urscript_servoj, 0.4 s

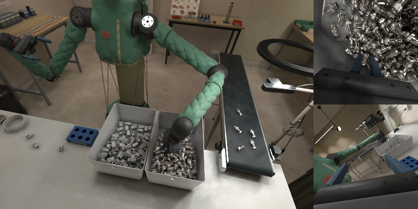R joints 19 32 9 133 -62 79 -6, 527 -211 391, -1 100 -7, 92 -2 -39, 110. L joints 47 66 -49 95 -92 86 140, 746 511 70, 0 -27 -96, 88 45 -13, 22. Torso joints 628. Base. Camera 1195 532 822, -70 -13 -70, -22 97 5
servoj([0.3391, 0.5539, 0.1603, 2.3212, -1.0813, 1.3740, -0.1091]) # right
rq_move(0) # right
servoj([0.8255, 1.1575, -0.8603, 1.6648, -1.5987, 1.4963, 2.4492]) # left
rq_move(203) # left
set_torso([0.628])
set_base([0.000, 0.000, 0.0000])

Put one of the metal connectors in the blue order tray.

servoj([0.8094, 1.1489, -0.8676, 1.6587, -1.6117, 1.4747, 2.4466]) # left
set_base([0.000, 0.000, -0.0001])
